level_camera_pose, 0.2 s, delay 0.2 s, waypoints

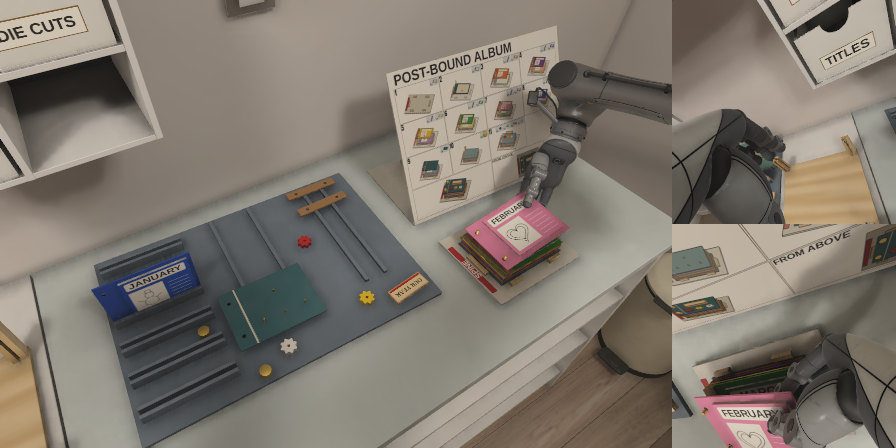R 364 618 616, -46 19 -87, 2 98 20, 0, tips 17 43 134, 25 60 135, 6 58 135, -11 56 131. L -395 307 127, 0 100 0, 81 0 -59, 104, tips 9 10 133, 25 -112 135, 7 -113 135, -11 -113 131. Base. Camera 1473, 0 74 67, 100 0 0
R591655404454519413502598520000t500500500i500500500m500500500r500500500 L401577282500600500581500441104t500500500i500500500m500500500r500500500 B500500500

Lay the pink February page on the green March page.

R591655404455520413506598520000t502538479i496477488m499491495r501493498
